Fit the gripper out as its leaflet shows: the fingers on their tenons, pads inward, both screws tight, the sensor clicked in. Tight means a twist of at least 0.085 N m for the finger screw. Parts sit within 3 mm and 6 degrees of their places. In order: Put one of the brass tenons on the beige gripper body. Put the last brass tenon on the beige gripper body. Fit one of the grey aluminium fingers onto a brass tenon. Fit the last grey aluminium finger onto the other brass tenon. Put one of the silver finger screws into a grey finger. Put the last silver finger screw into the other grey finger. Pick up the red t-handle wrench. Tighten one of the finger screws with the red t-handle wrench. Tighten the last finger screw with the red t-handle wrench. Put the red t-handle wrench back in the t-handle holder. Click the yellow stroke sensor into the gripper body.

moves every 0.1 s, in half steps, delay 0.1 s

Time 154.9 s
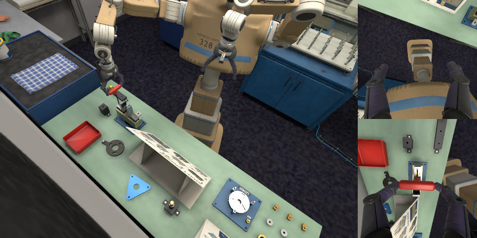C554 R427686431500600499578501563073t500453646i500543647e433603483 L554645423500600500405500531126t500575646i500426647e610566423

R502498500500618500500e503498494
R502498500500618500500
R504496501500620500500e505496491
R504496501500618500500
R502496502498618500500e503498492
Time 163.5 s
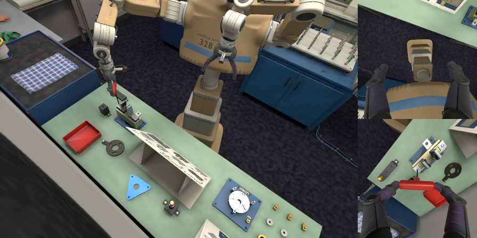C554 R426685430500600501530501405073t500453646i500543647e435598481 L554645423500600500405500531126t500575646i500426647e610566423

R504496501500384500500
R504496501500384500500
R506496503500384502500e500500500
R505496505500384502500
R503496505500384500500e498506500
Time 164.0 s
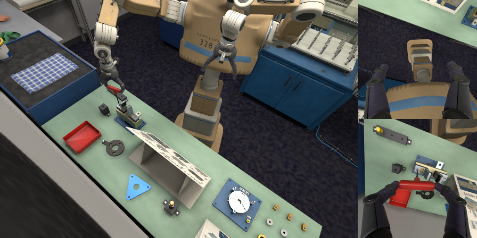C554 R427685430499600500600501493073t500453646i500543647e435596482 L554645423500600500405500531126t500575646i500426647e610566423

R504496503500382500500
R501498504500384500500e498506498
R504496503500386500500
R504496503500386500500e501504496
R504496503500382502500
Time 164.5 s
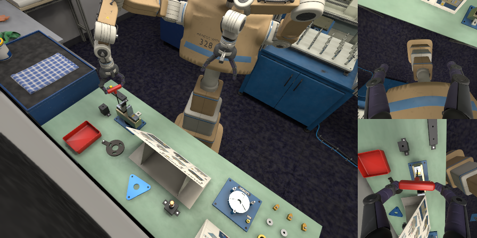C554 R427685431500600499561501579073t500453646i500543647e435597482 L554645423500600500405500531126t500575646i500426647e610566423

R501496504500384502500e499508496
R502496502500384500500
R502496502500384500500
R502496502500382500500e505496493
R502496502500384500500
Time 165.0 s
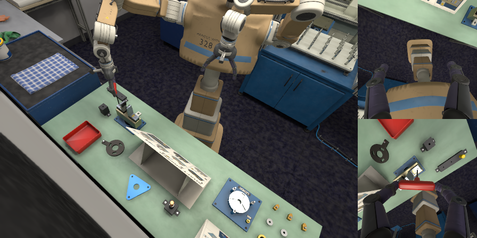C554 R426685431501600500448501585073t500453646i500543647e435597482 L554645423500600500405500531126t500575646i500426647e610566423

R502496502500386500500e501506492
R504496501500394500500
R504496503500432500500
R504496503500474500500
R504496503
